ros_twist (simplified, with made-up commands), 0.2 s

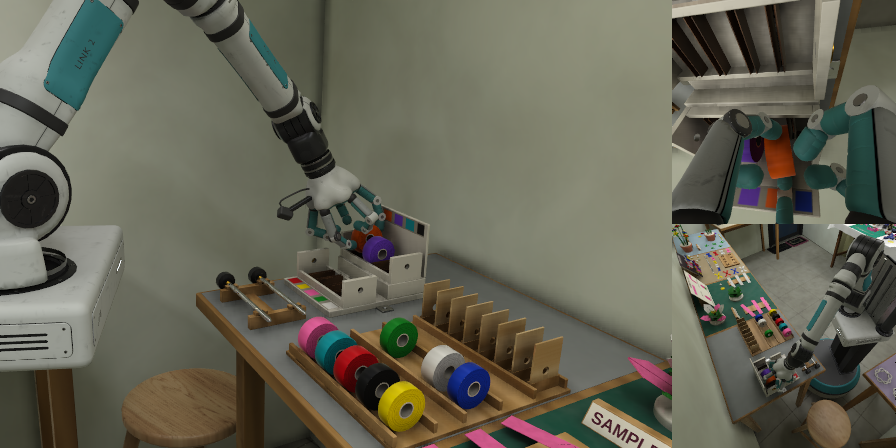R 569 338 77, 47 2 -88, 56 76 32, 48, tips 0 -17 142, 25 -8 109, 16 22 109, -30 43 148, -26 -9 108. Base. Camera 300 -808 448, 19 94 -28, 98 -18 4

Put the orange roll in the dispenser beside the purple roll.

twist: {linear: {x: 0.002, y: -0.020, z: -0.012}, angular: {x: 0.50, y: 0.19, z: 0.07}}
gripper: {position: 0.033}
thumb: {thumb_x: 0.000, thumb_y: 0.000, thumb_z: 0.000}
index: {index_x: 0.000, index_y: 0.000, index_z: 0.000}
middle: {middle_x: 0.000, middle_y: 0.000, middle_z: 0.000}
ring: {ring_x: 0.000, ring_y: 0.000, ring_z: 0.000}
little: {little_x: 0.000, little_y: 0.000, little_z: 0.000}
cmd_vel: {linear: {x: 0.000, y: 0.000}, angular: {z: 0.00}}
